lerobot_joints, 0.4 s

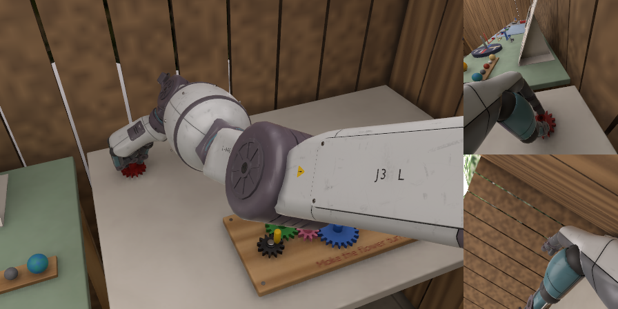R joints 7 15 -6 116 -108 27 -140, 623 -75 348, 30 95 10, 95 -30 6, 119, tips 21 -14 152, 30 130 154, 6 130 155. L joints 55 23 -17 31 -14 -68 118, 831 636 32, 37 13 -92, 33 -94 0, 5, tips 22 -38 153, 25 -73 155, 9 -54 86. Torso joints 568. Camera 8 508 667, 78 -12 -62, -17 -98 -2
{"right_j1.pos": 6.6, "right_j2.pos": 14.9, "right_j3.pos": -6.1, "right_j4.pos": 115.8, "right_j5.pos": -107.7, "right_j6.pos": 27.3, "right_j7.pos": -139.6, "right_grip.pos": 100, "right_thumb_x.pos": 21.4, "right_thumb_y.pos": -13.5, "right_thumb_z.pos": 151.9, "right_index_x.pos": 29.9, "right_index_y.pos": 129.6, "right_index_z.pos": 153.6, "right_middle_x.pos": 5.8, "right_middle_y.pos": 130.3, "right_middle_z.pos": 154.5, "left_j1.pos": 54.6, "left_j2.pos": 23.2, "left_j3.pos": -17.1, "left_j4.pos": 31.4, "left_j5.pos": -14.5, "left_j6.pos": -68.5, "left_j7.pos": 118.3, "left_grip.pos": 4, "left_thumb_x.pos": 21.6, "left_thumb_y.pos": -38.4, "left_thumb_z.pos": 152.8, "left_index_x.pos": 24.5, "left_index_y.pos": -72.6, "left_index_z.pos": 155.0, "left_middle_x.pos": 8.7, "left_middle_y.pos": -54.4, "left_middle_z.pos": 85.9, "t1.pos": 568.4}

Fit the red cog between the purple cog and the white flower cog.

{"right_j1.pos": 6.5, "right_j2.pos": 14.9, "right_j3.pos": -6.1, "right_j4.pos": 115.9, "right_j5.pos": -107.8, "right_j6.pos": 27.3, "right_j7.pos": -139.6, "right_grip.pos": 100, "right_thumb_x.pos": 21.3, "right_thumb_y.pos": -13.4, "right_thumb_z.pos": 152.0, "right_index_x.pos": 30.0, "right_index_y.pos": 129.5, "right_index_z.pos": 153.6, "right_middle_x.pos": 5.7, "right_middle_y.pos": 130.2, "right_middle_z.pos": 154.5, "left_j1.pos": 50.3, "left_j2.pos": 25.7, "left_j3.pos": -15.6, "left_j4.pos": 43.9, "left_j5.pos": -12.3, "left_j6.pos": -74.0, "left_j7.pos": 113.3, "left_grip.pos": 0, "left_thumb_x.pos": 22.5, "left_thumb_y.pos": -48.7, "left_thumb_z.pos": 150.3, "left_index_x.pos": 26.0, "left_index_y.pos": -62.8, "left_index_z.pos": 152.1, "left_middle_x.pos": 8.7, "left_middle_y.pos": -54.4, "left_middle_z.pos": 80.8, "t1.pos": 568.4}
